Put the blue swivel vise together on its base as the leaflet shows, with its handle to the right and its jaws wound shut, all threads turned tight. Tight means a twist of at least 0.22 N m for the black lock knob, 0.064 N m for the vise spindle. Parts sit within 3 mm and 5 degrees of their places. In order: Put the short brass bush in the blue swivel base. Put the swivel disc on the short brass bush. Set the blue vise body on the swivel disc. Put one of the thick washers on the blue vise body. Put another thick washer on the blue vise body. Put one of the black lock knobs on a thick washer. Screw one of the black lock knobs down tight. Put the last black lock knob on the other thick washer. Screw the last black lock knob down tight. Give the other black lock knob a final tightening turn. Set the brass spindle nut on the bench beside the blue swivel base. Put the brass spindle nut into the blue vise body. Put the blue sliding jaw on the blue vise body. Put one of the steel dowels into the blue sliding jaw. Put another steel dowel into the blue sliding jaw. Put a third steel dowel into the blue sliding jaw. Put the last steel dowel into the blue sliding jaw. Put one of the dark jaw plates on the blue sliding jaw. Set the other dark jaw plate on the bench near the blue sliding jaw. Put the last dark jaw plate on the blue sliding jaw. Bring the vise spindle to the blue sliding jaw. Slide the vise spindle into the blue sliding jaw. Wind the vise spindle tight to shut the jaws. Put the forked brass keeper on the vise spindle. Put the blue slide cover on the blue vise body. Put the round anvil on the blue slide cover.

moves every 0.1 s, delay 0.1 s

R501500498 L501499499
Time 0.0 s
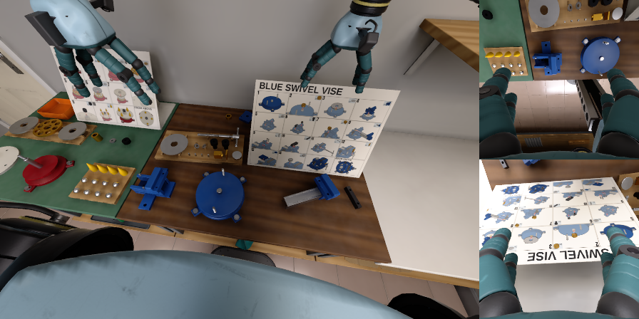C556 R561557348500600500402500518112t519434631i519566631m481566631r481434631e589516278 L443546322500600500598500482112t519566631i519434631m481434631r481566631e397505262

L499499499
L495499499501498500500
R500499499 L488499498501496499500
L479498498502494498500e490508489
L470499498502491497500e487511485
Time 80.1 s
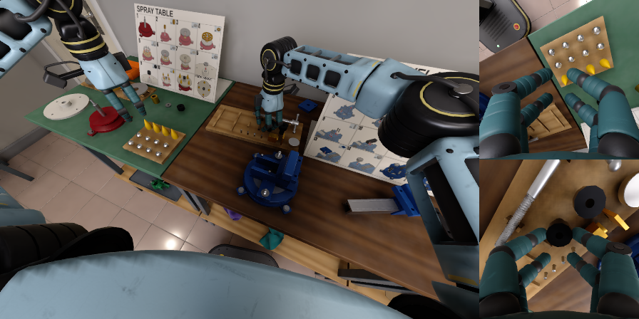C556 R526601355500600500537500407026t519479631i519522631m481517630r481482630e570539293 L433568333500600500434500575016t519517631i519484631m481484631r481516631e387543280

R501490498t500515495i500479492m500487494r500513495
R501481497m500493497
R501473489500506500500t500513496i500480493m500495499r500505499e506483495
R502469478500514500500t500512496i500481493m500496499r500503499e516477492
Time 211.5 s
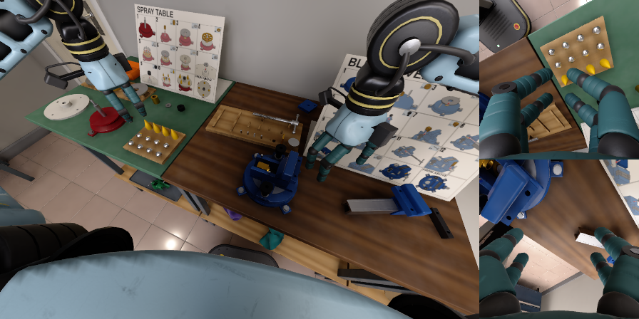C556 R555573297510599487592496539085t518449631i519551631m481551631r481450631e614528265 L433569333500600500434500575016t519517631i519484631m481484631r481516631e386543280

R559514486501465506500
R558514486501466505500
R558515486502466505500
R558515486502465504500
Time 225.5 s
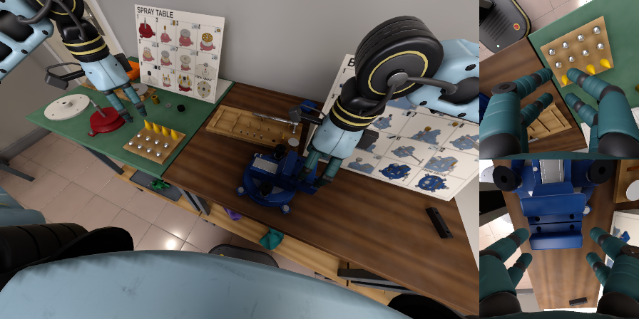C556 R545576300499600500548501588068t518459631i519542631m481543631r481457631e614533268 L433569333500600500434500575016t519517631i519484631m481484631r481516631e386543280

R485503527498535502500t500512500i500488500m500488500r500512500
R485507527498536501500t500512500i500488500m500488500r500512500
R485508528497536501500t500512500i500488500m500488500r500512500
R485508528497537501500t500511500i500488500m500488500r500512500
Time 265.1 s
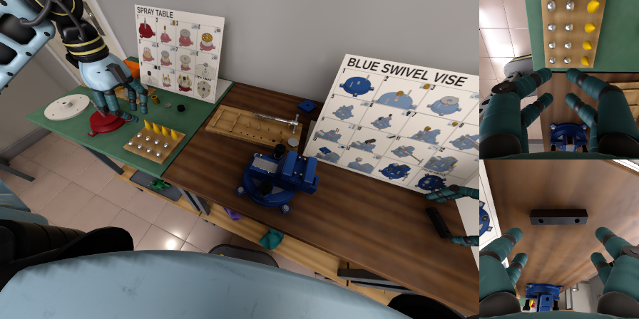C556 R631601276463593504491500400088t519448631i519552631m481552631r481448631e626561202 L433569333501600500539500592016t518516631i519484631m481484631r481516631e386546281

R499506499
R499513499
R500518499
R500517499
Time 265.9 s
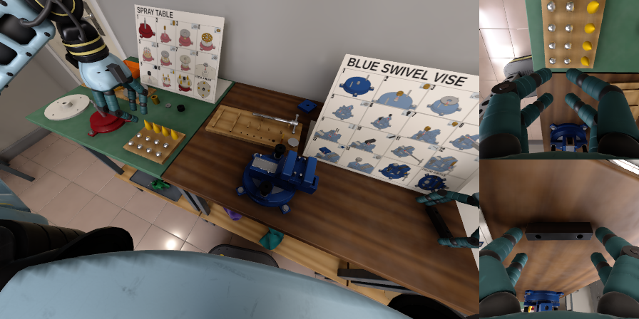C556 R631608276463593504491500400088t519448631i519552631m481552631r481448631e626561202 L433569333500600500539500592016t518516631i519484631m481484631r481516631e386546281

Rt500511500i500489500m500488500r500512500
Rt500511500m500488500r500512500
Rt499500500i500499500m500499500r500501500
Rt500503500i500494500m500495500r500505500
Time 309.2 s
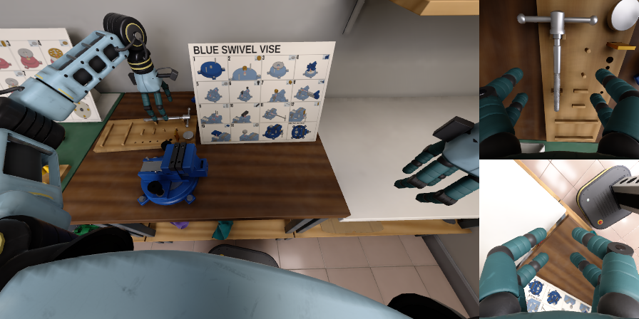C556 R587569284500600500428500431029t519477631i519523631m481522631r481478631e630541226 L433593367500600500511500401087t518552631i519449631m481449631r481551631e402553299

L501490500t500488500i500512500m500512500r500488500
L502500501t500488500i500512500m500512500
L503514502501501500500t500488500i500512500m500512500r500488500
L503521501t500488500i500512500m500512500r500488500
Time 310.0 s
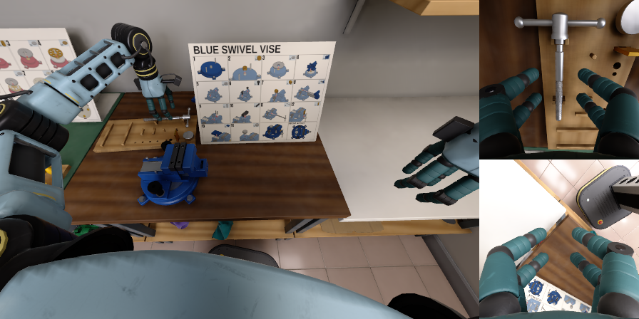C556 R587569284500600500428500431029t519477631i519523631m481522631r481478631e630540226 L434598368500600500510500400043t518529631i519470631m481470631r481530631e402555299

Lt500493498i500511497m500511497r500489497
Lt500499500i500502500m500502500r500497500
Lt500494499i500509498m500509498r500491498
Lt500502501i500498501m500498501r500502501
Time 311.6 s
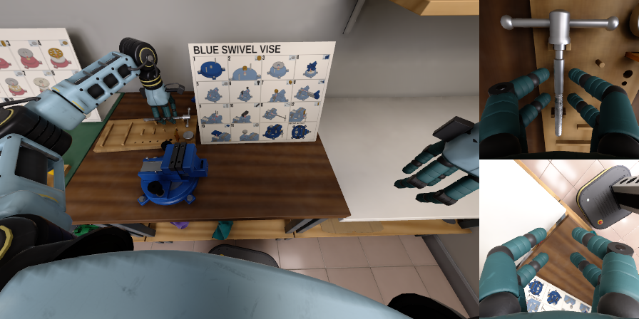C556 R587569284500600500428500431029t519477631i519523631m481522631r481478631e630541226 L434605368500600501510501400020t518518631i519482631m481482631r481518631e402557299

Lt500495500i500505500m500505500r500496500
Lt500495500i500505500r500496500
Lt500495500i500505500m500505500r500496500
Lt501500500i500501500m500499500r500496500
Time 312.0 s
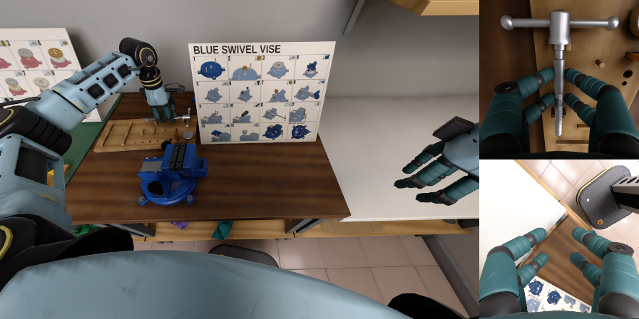C556 R587569284500600500428500431029t519477631i519523631m481522631r481478631e630541226 L434605368500600501510501400010t518513631i519487631m481487631r481514631e402557299

Lt500501500m500499500r500496501
Lt500495498i500508497m500508497r500494498
Lt500489496i500516493m500516494r500487494
Lt500485494i500521490m500521490r500482490
L500498499t500487494
L500489499
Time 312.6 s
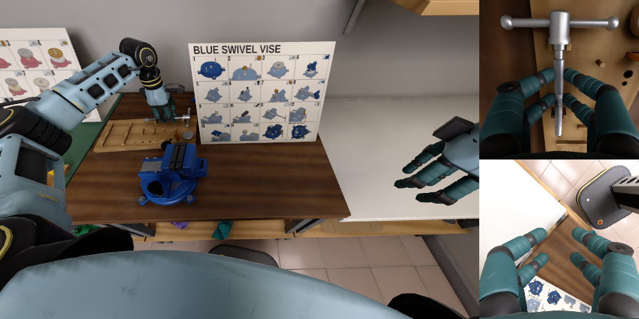C556 R587569284500600500428500431029t519477631i519523631m481522631r481478631e630540226 L434605368500600501510501400006t519511631i519488631m481489631r481511631e402557299

L500477499
L500460499m500518491
L500446499
L500437499
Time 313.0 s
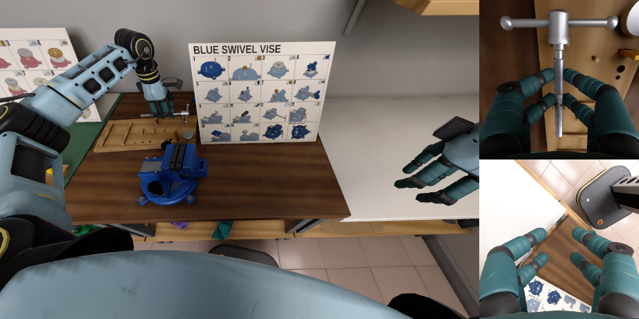C556 R587569284500600500428500431029t519477631i519523631m481522631r481478631e630540226 L435598368500600501510501400006t519510631i519488631m481489631r481511630e402555299

L500434499e511472508
L501433498e512465507
L504434496e512459503
L512438488500501500500e510459499
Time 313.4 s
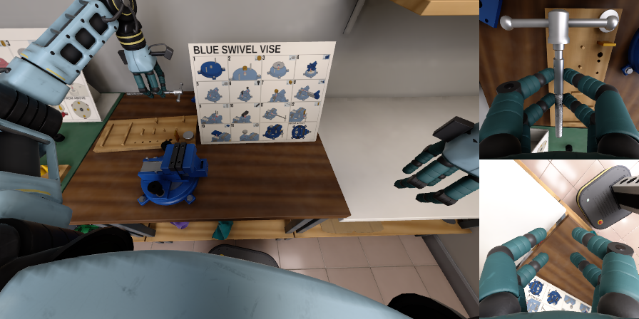C556 R587569284500600500428500431029t519477631i519523631m481522631r481478631e630540226 L435575368500600501510501400006t519510631i519488631m481489631r481511630e405546302

L523446479e508462496
L535464469e502469492
L544482462500501500500e499475491
L548496458e498482492
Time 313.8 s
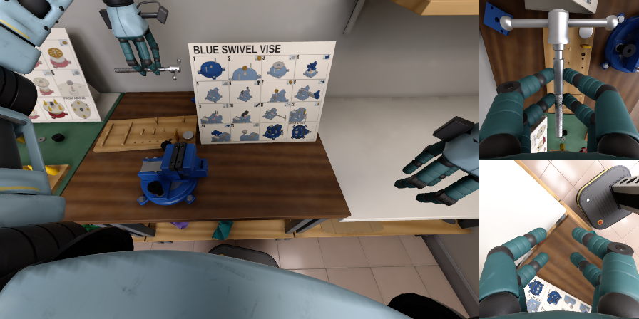C556 R587569284500600500428500431029t519477631i519523631m481522631r481478631e630540226 L442556362500600501509501400006t519510631i519488631m481489631r481511630e407532301

L550503457499501499500e500490496
L551506456499501499500e503495500
L551507456499502499500e508496504
L551507456e512495506
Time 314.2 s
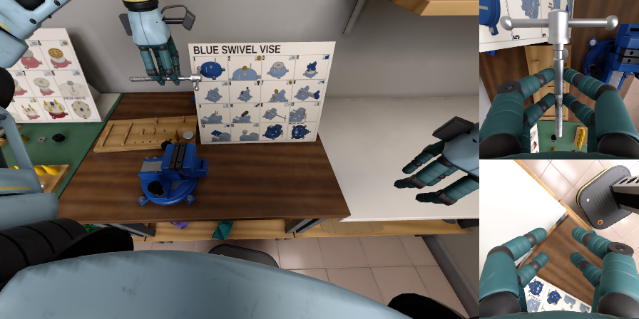C556 R587569284500600500428500431029t519477631i519523631m481522631r481478631e630541226 L460556348499600501507501400006t519510631i519488631m481489631r481511630e407527298

L551507456e516494508
L551507456499501499500e520493509
L551507456499502499500e524492510
L551507456e526491510
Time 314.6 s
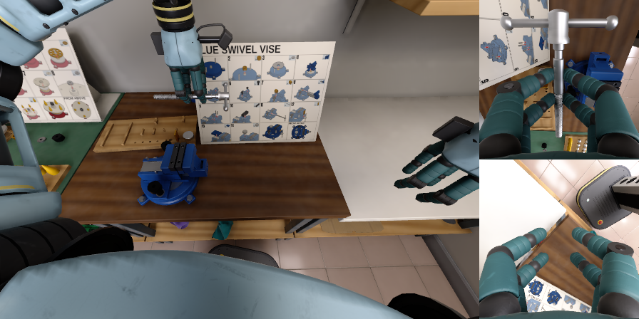C556 R587569284500600500428500431029t519477631i519523631m481522631r481478631e630540226 L476558334499600501506501400006t519510631i519488631m481489631r481511630e412524301

L550508456e531491511
L547515459499501498500e531495511
L543524462e531499511
L533533470499501499500i500520490r500484492e525504510
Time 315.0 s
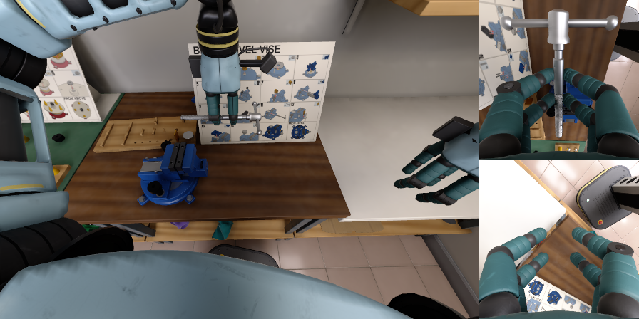C556 R587569284500600500428500431029t519477631i519523631m481522631r481478631e630540226 L496562317499600501504501400006t519510631i519488631m481489631r481511630e423521304

L523540479499501499500
L513545487
L506548493e504524511
L502549496
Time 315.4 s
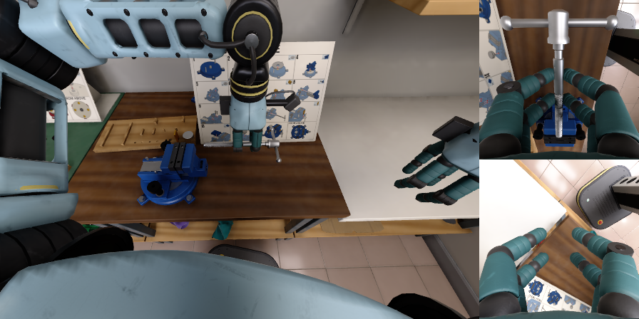C556 R587569284500600500428500431029t519477631i519523631m481522631r481478631e630540226 L506575309498600500503500400006t519510631i519488631m481489631r481511630e430523308

L500548498
L499540498
L499531498
L499518499
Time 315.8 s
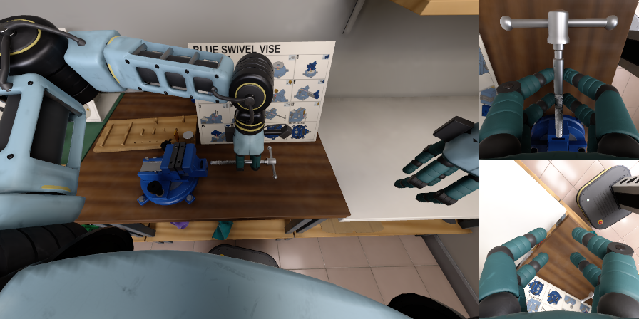C556 R587569284500600500428500431029t519477631i519523631m481522631r481478631e630540226 L507592309499600500503500400006t519510631i519488631m481489631r481511630e431531311

L499507499
hold
hold
hold
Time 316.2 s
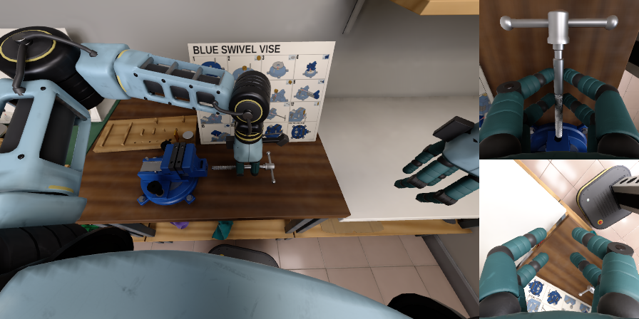C556 R587569284500600500428500431029t519477631i519523631m481522631r481478631e630540226 L507597309500600500503500400006t519510631i519488631m481489631r481511630e431533312

hold
hold
L498499500
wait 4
L497500499501501499500
L495500499501501498500
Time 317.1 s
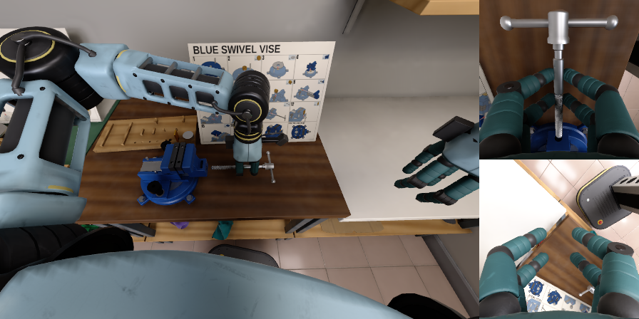C556 R587569284500600500428500431029t519477631i519523631m481522631r481478631e630540226 L507597309500600500503500400006t519510631i519488631m481489631r481511630e431534312

L493500499501501497500
L492500499501501497500i500521489r500485493
L492500499
L493500499
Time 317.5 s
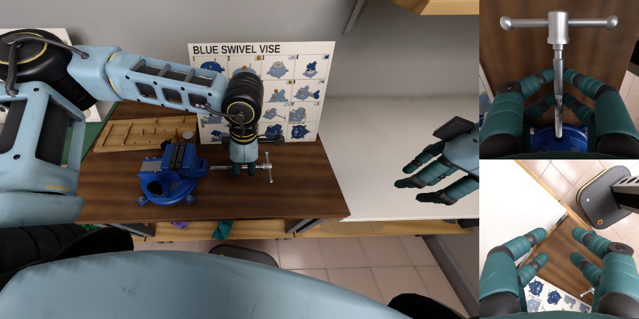C556 R587569284500600500428500431029t519477631i519523631m481522631r481478631e630540226 L505598309502600501502501400006t519510631i519488631m481489631r481511630e428534311

L493499499
L493499499
L493499499
L493499499
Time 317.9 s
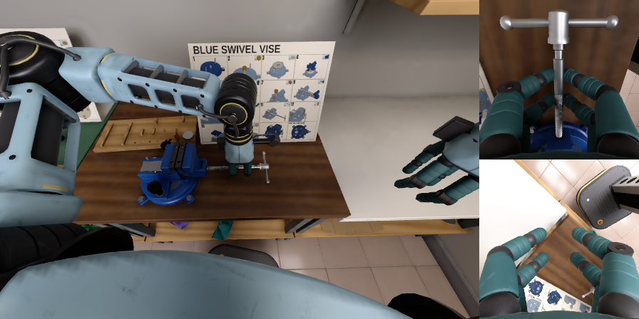C556 R587569284500600500428500431029t519477631i519523631m481522631r481478631e630540226 L503598309503600501502501400006t519510631i519489631m481489630r481511630e425534310

L492499499
L491499499
L498499499
hold
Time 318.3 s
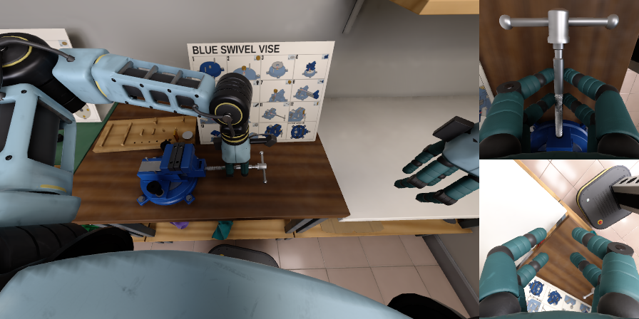C556 R587569284500600500428500431029t519477631i519523631m481522631r481478631e629540226 L501598309503600502501502400006t519510631i519489631m481489631r481511630e422535310

hold
hold
hold
hold
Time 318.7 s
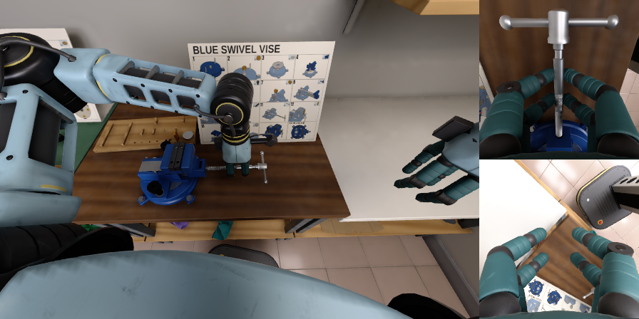C556 R587569284500600500428500431029t519477631i519523631m481522631r481478631e630540226 L502598309503600501502501400006t519511631i519489631m481489630r481511630e423535310

L502499500
L508499500
L512499499
L511499499
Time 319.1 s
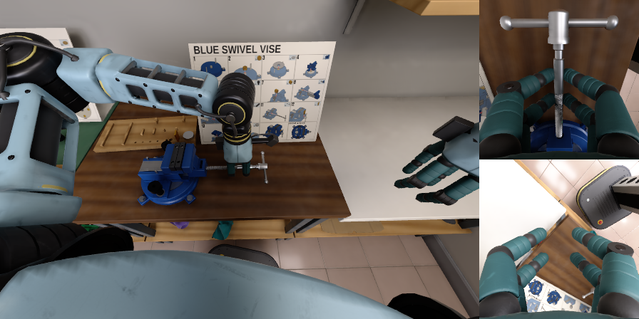C556 R587569284500600500428500431029t519477631i519523631m481522631r481478631e630540226 L503598309503600501502501400006t519511631i519489631m481489630r481511630e425535311

L507499499
hold
hold
hold
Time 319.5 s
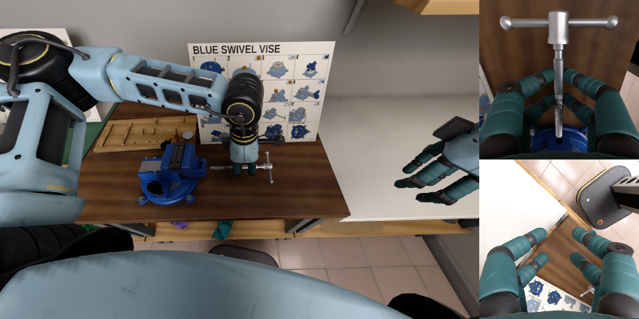C556 R587569284500600500428500431029t519477631i519523631m481522631r481478631e630540226 L506598309503600501502501400006t519511631i519489631m481489630r481511630e428535311

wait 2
L496499499
L494499499501500500500
L492499499
L492499499
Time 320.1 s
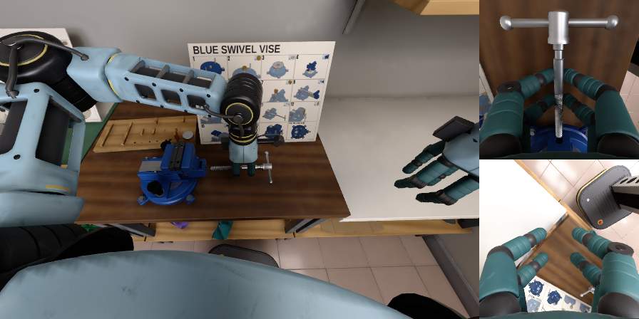C556 R587569284500600500428500431029t519477631i519523631m481522631r481478631e630540226 L505598309503600502502502400006t519511631i519489631m481489630r481511630e427535311

L492499499
L492499499
L492499499
L492499499
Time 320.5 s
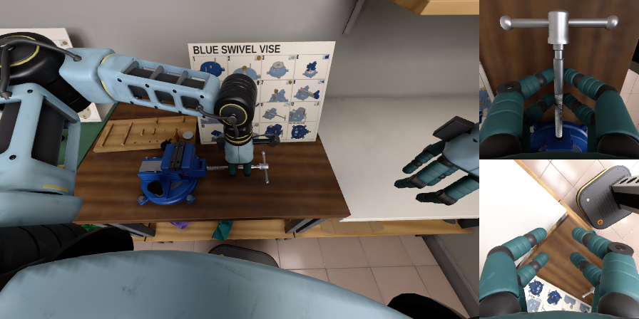C556 R587569284500600500428500431029t519477631i519523631m481522631r481478631e630540226 L503598309503600502502502400006t519511631i519489631m481489630r481511630e425535310

L493499499
L493499499
hold
L497499499
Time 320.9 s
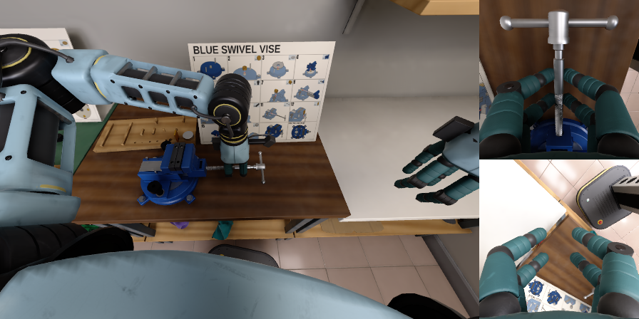C556 R587569284500600500428500431029t519477631i519523631m481522631r481478631e630540226 L500598309503600502502502400006t519511631i519489631m481489630r481511630e423535310

hold
hold
L491499499
L482499499t500487494r500486494
L475499499
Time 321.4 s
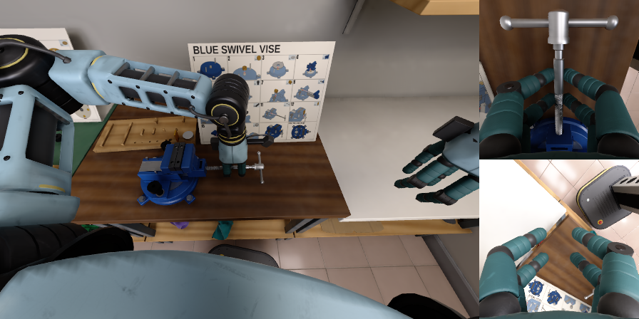C556 R587569284500600500428500431029t519477631i519523631m481522631r481478631e630540226 L499598309503600502502502400006t519511631i519489631m481489630r481511630e421535309

L473499498
L474499499500500501500
L476499499
L484499499
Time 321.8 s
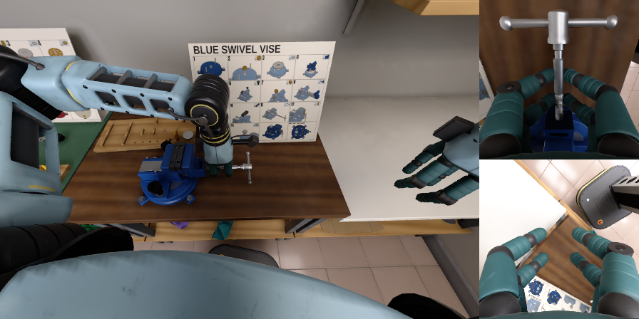C556 R587569284500600500428500431029t519477631i519523631m481522631r481478631e630541226 L490598308503600502502502400006t519511631i519489631m481489630r481511631e412536305

hold
hold
hold
hold
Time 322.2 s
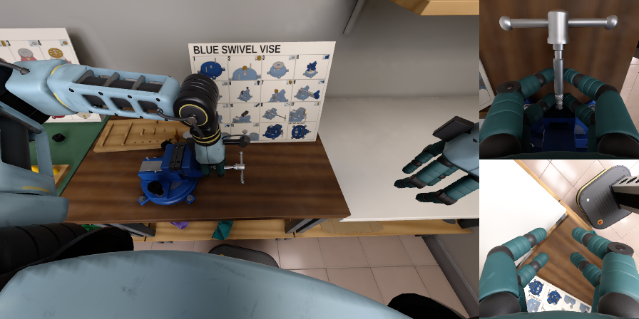C556 R587569284500600500428500431029t519477631i519523631m481522631r481478631e630540226 L486598308502600502502502400006t519511631i519489631m481489630r481511631e409537303

hold
R495500500500495500500t500496500i500503500m500504500r500496500 Lt500493497i500511495m500509496r500492497
R491501502500488500500 Lt500499500i500499500m500501500r500501500
R484503504500479500500t500497500m500503500r500497500 Lt500502500i500498500m500498500r500502500
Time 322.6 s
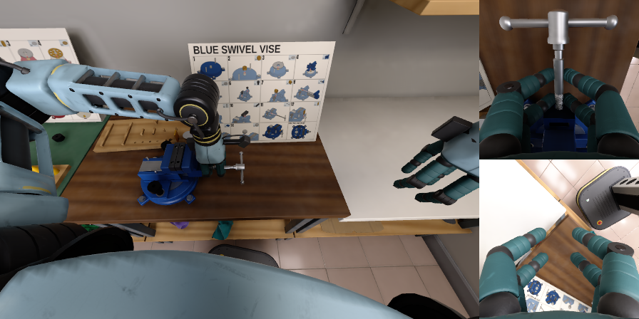C556 R586569284500600500430500428032t519476631i519524631m481524631r481476631e630540227 L486598308502600502502502400006t519511631i519488631m481489630r481511631e409537303

R480504505500472500500 Lt500504500i500496500m500496500r500504500
R476505506500467500500 Lt500511500i500491500m500489500r500510500
R475505506500465500500 Li500491500m500489500r500511500
R474506507501465501500 Lm500492500r500508500
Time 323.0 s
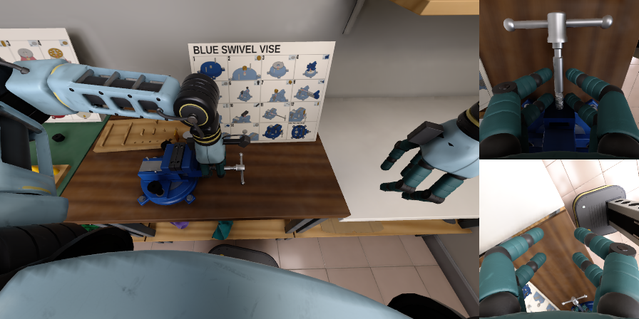C556 R580571286500600499455500411036t519474631i519526631m481526631r481474631e629537232 L486598308502600502502502400015t519515631i519484631m481485631r481516631e409537303

R474505507501465501500 Lr500503500
R474505507501464501500e493488520
R474505507500464500500
R474505507500464500500
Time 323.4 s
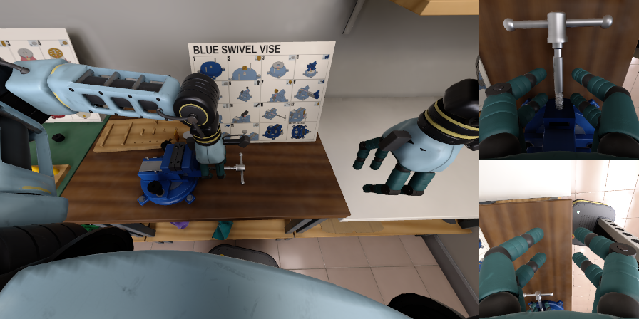C556 R570573289500600500504500400036t519474631i519526631m481526631r481474631e627534240 L486598308502600502502502400029t519523631i519477631m481477631r481523631e409537303

R474505507500465500500 L499499499
R474505507501465501500 L499491499e499493498
R475506506501464501500 L500481499
R475506506500464501500 L500466499
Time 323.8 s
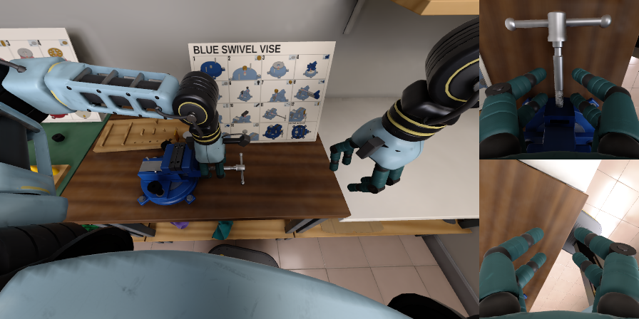C556 R561575292501600500547500412036t519474631i519526631m481526631r481474631e623530248 L486596308502600502502502400030t519523631i519477631m481477631r481523631e409536303

R474505506500464501500 L499456500
R474505507500465501500e486496524 L492451503
R474505507500465501500e485495523 L482453507
R474505507501465500500 L467464513499500500500
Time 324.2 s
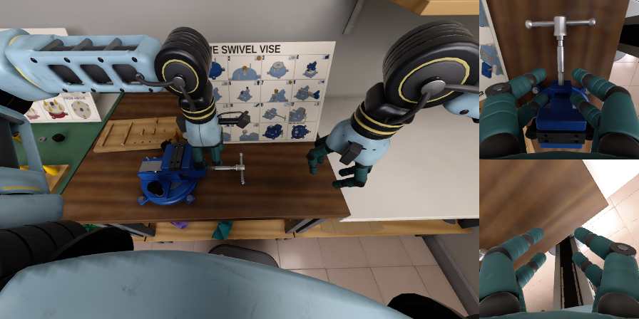C556 R551578295500600499581500442036t519474631i519526631m481526631r481474631e619529257 L485581309502600502501502400030t519523631i519477631m481477631r481523631e408531301

R474505507501464500500 L455477519
R474506507501464500500 L447487523499499501500
R474506507500464501500 L445491524
R475506507500464501500 L445491524499500502500
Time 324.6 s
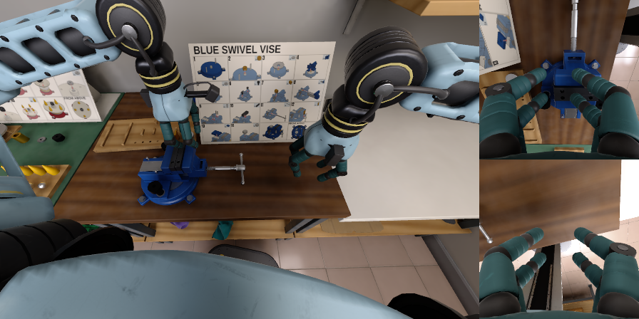C556 R542580298501600500599499484036t519474631i519526631m481526631r481474631e613528266 L469572316503600501502501400030t519523631i519477631m481477631r481523631e398533293

R476505507500465501500e481502520 L445491523e479510476
R476505507500465501500e480501519 L446491523500500502500
R475505506501464501500 L446491523
R475506506501464500500 L448491522500500502500
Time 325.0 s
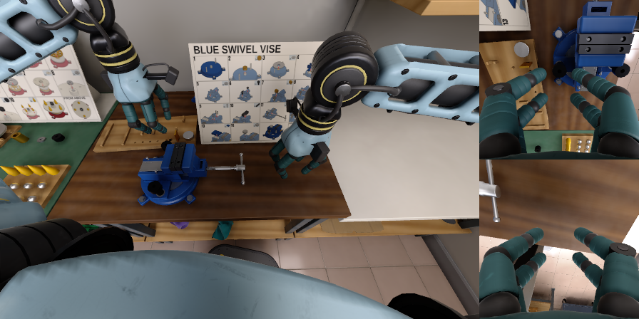C556 R533582301500600499596500528036t519474631i519526631m481526631r481474631e606528274 L449569325502600501502500400030t519523631i519477631m481477631r481523631e390537284

R475506507501464500500 L452493520
R476506507500464500500 L465500515
R476505507500465501500 L478507509
R476505506500465501500 L490508503
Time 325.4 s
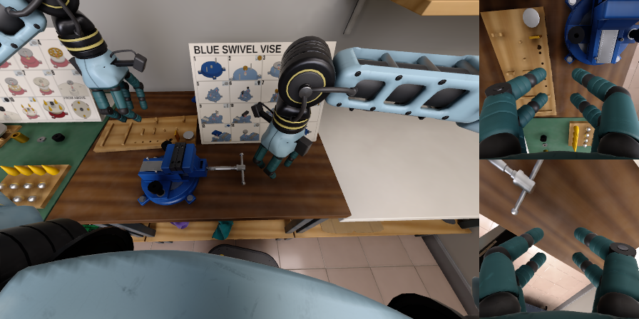C556 R524584303501600499573500568036t519474631i519526631m481526631r481474631e598530281 L434567331501600500501500400030t519523631i519477631m481477631r481523631e386540279

R476505506501464501500
R475505506501464501500
R475505507500464501500
R476506507500466500500e477503510
